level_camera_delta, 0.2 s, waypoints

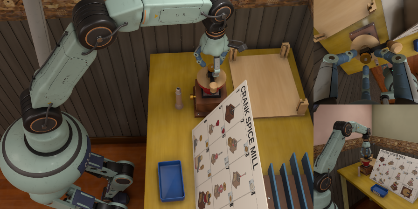R 113 917 810, -1 100 0, -80 0 -59, 47, tips 0 -32 147, 27 16 146, -27 16 146. Base. Camera 1925, -7 81 58, 100 8 0

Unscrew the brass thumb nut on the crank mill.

R500500500500515500501t500500500i500500500m500500500
